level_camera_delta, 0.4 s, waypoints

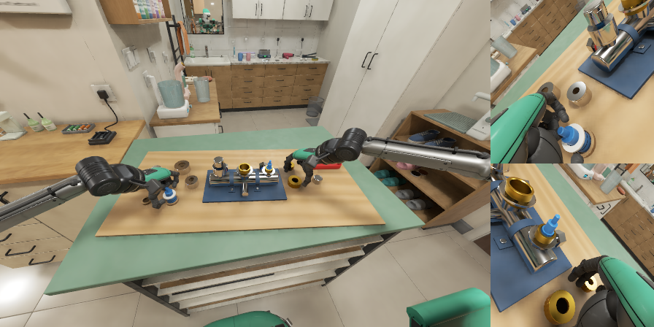R 188 414 402, 0 100 0, -51 -1 86, 67, tips 14 6 124, 24 88 126, 6 88 125, -10 40 66, -21 39 60. L -234 429 323, 4 100 1, -25 2 -97, 30, tips 16 -16 107, 16 -78 107, 6 -44 71, -10 -41 63, -21 -40 57. Base. Head -11 36. Camera 1333, 1 67 75, 100 -2 0

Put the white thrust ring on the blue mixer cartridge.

R500500500500500500499t500500500i500500500m500500500r500500499l500500499 L500494500500500500501t500500500m500500503r500501503l500500502
